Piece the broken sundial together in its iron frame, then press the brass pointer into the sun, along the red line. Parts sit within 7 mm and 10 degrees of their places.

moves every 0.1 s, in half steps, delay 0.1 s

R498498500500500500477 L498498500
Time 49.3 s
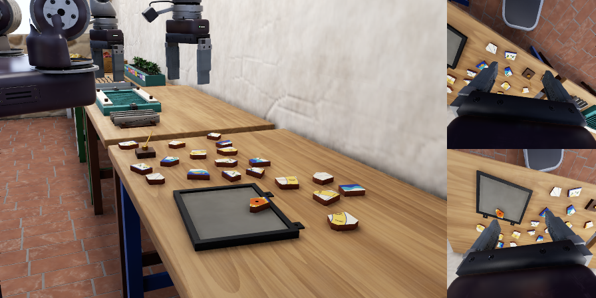C517 R481533489501600501430500572094e440423472 L422540544500600500430500572094e382426537

R494506509500502500500 L493502507
R492518523500508500500 L482504519
R485540546500516500500 L462510540
R477562571500522500500 L444518561
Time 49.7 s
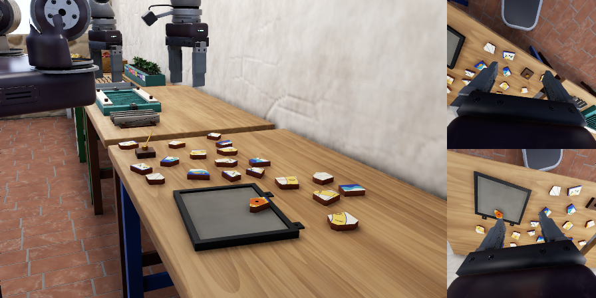C517 R480538494500600500435500576071e443424475 L418541548500600500430500572094e381426539

R472578588500528500500 L433524577
R470586596500530500500 L428524584
R470588598502532498500 L425524586
R468588598502532498500 L424524584
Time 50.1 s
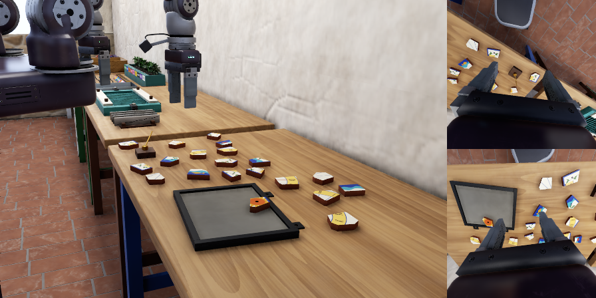C517 R474555513500600499452501588071e452435494 L404546565501600499430501572094e377427548

R468586598502532498500 L427524578
R468586596504532501500 L436522572
R470590596504532501500 L449516556502500502500
R470596596502532498500 L465510536
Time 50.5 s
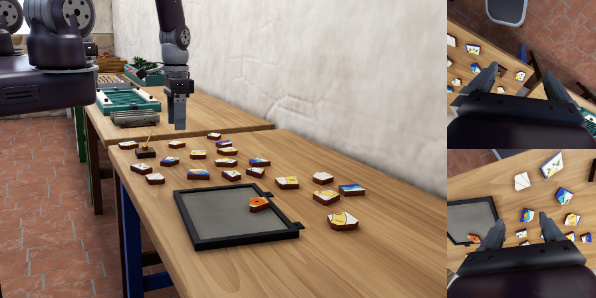C517 R467576536500600499476501597071e454452514 L390551581501600499430501572094e374430558

R470594596502532498500 L481504517
R470588596504532499500 L491500504
R471578590504530501500
R475570583504528501500
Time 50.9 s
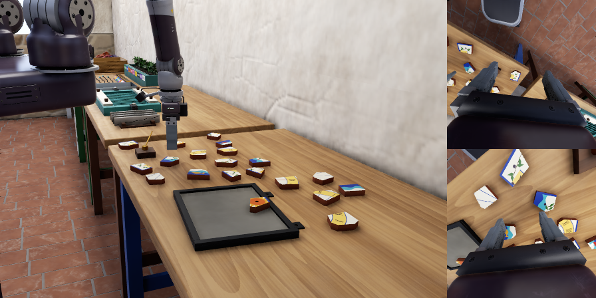C517 R462593554500600499496501600071e450471529 L388552583500600500430500572094e373430560

R480554565502522500500
R488536543502514498500
R494520521
R499514508504502501500
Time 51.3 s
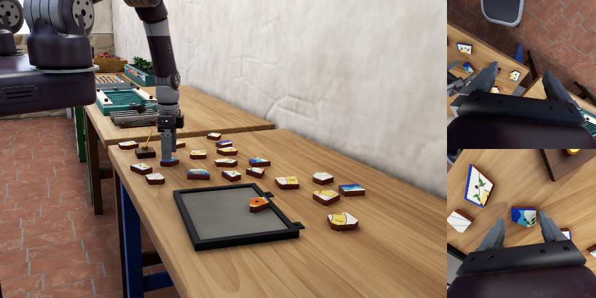C517 R459601564501600499507501600071e447482534 L388552583500600500430500572094e373430560

R500510500
R500508498
hold
hold
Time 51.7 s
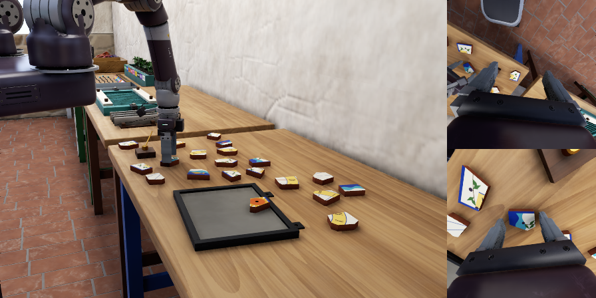C517 R459603564500600500507500600071e448484535 L388552583500600500430500572094e373430560

R500500498
hold
hold
hold
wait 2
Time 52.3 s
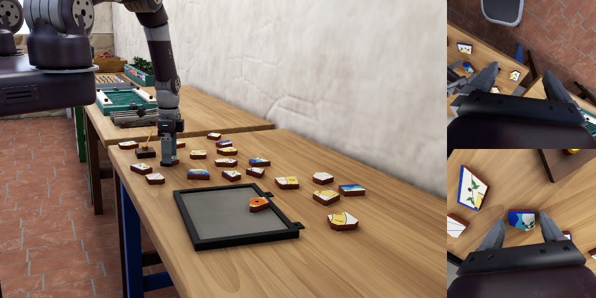C517 R459604564500600501507499600071e448484535 L388552583500600500430500572094e373430560

R499496496 L501498496
hold
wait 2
R500500498
R502502500500498500500
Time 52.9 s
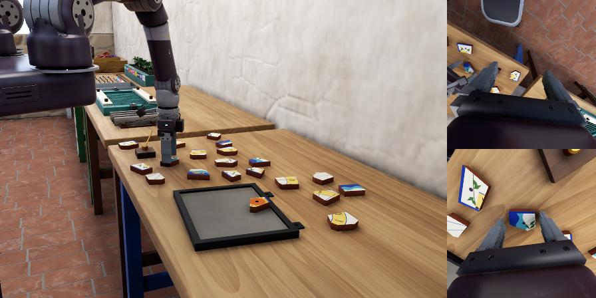C517 R459603564500600501507499600071e448484535 L389552583500600500430500572094e373430560

R502504500
R500506498
R501508496
R501510496
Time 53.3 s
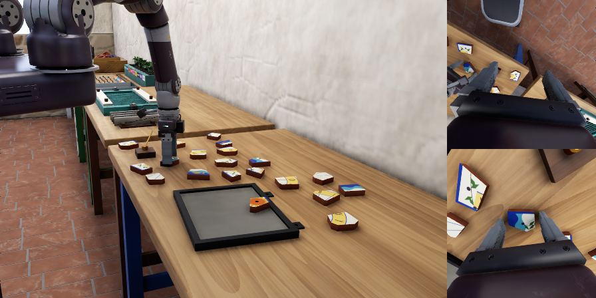C517 R459605564500600500506500600071e448486535 L389552583500600500430500572094e373430560

R498512498
R498512498
R500510498
R500508498
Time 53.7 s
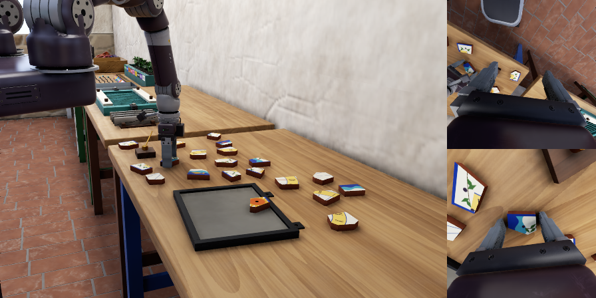C517 R459608564500600500506500600071e448488535 L389552583500600500430500572094e373430560

R500510498
R500498498
hold
hold
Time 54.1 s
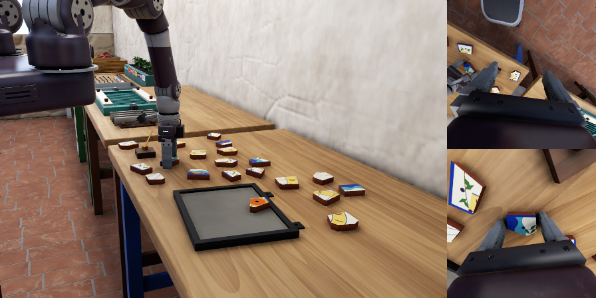C517 R459608564500600500506500600071e448488535 L389552583500600500430500572094e374431560

hold
hold
hold
R498486498
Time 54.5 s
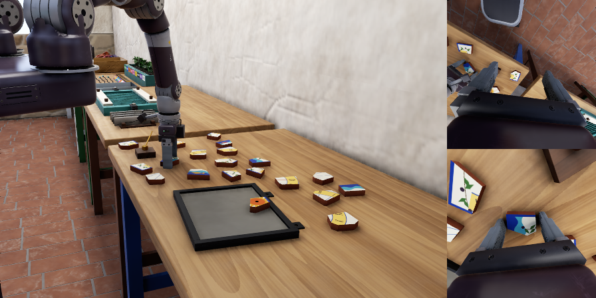C517 R459608564500600501506499600071e448488535 L389552583500600500430500572094e373430560

R498476498
R498480498
hold
R500498498
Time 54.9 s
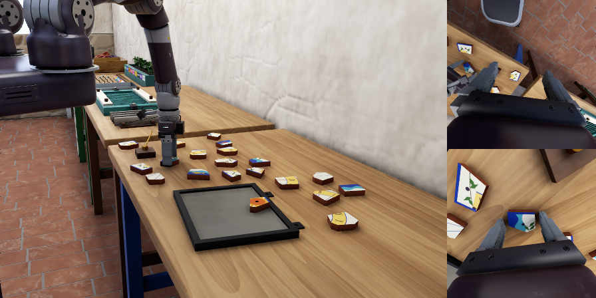C517 R459605564500600501506499600071e448485535 L389552583500600500430500572094e373430560

hold
hold
hold
R498498498500500500470
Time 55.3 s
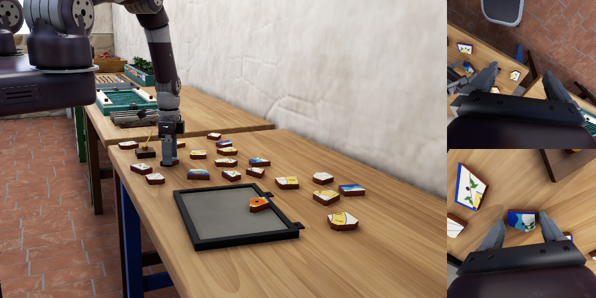C517 R459605564500600500506500600071e448485535 L389552583500600500430500572094e373430560

hold
hold
hold
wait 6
R500482498
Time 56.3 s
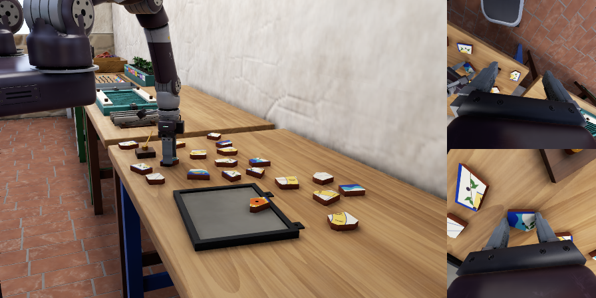C517 R459605564500600500506500600054e448485535 L389552583500600500430500572094e373430560

R501464494
R506458481500508500500
R511464459500518500500
R524476425500532500500
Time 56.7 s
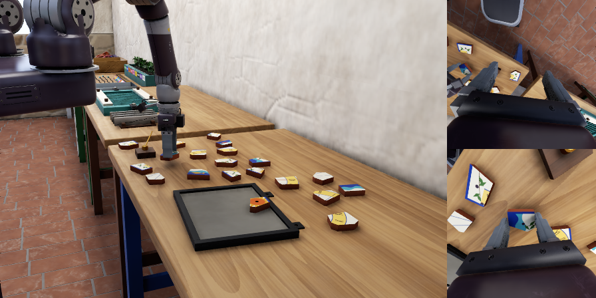C517 R460598560500600501512499599054e449478532 L389552583500600500430500572094e373430560

R533490396500544500500
R539496377498552500500
R539496373498554500500
R539490373498554500500
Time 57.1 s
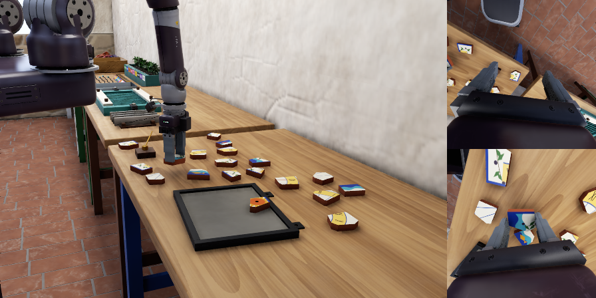C517 R469596534500600501550499587054e459472523 L389552583500600500430500572094e373430560

R539486373500556500500e570476440 Le500500498
R540488371500556498500e574482430
R539494373500554500500e574492418 Le502500500
R536498382498550500500
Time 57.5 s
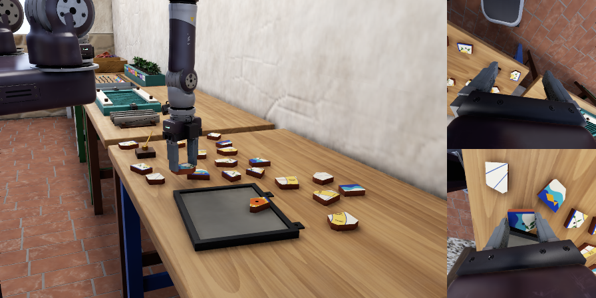C517 R477594511500600501576499565054e474468507 L389552583500600500430500572094e373430560

R531498398498544500500
R523498429498532498500
R512498455498520498500
R506502481
